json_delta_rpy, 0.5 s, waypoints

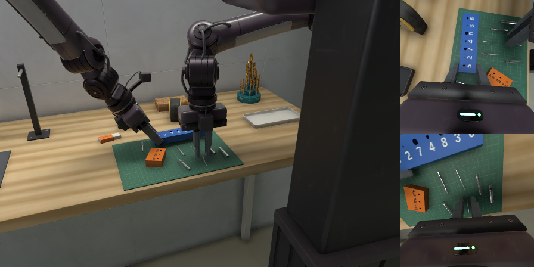R 297 93 825, 0 0 -100, -4 -100 0, 16. L 396 200 832, 8 -57 -82, -99 -14 0, 40. Base. Camera -388 287 1239, 86 -23 -46, -27 -96 -1

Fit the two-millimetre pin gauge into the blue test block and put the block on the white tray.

{"right": {"position": {"x": 63.4, "y": 13.7, "z": 26.5}, "rotation": {"roll": 0.4, "pitch": 0.0, "yaw": 18.4}}, "left": {"position": {"x": 13.5, "y": 36.0, "z": 19.9}, "rotation": {"roll": -0.1, "pitch": 0.0, "yaw": -0.1}, "grip": 0.27}}
